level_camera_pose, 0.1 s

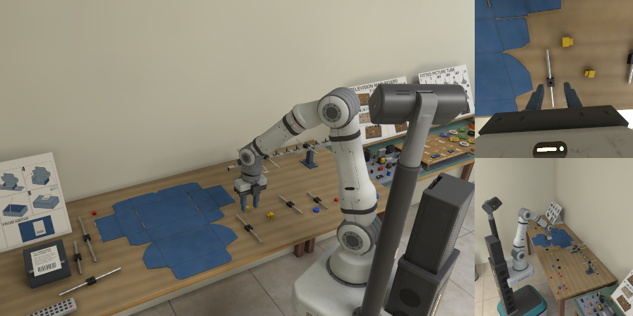R 64 913 1242, 0 100 0, 87 0 49, 40. Base. Camera 1003, 1 49 87, 100 -2 0
R516728560500600500587500549040 B500500500

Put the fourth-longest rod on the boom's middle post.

R515735556499600500587501549040
